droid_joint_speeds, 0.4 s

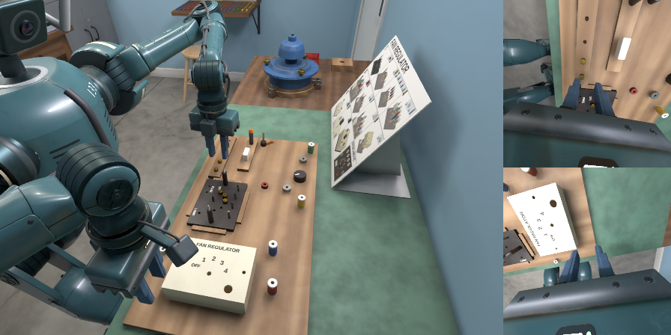R joints 126 60 -109 122 -69 91 -121, 362 -240 142, 0 0 -100, 0 -100 0, 30. L joints 114 48 -106 128 104 -81 -20, 342 156 80, 1 -2 -100, 99 -12 1, 26. Torso joints 244. Base. Camera 560 -424 548, -17 74 -65, 98 20 -3

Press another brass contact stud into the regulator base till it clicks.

[0.00, 0.00, 0.00, 0.00, 0.00, 0.00, 0.00, 0.73, -0.12, 0.27, -0.09, 0.17, -0.22, 0.03, -0.37, 0.76, 0.000, 0.000, 0.000, 0.000]
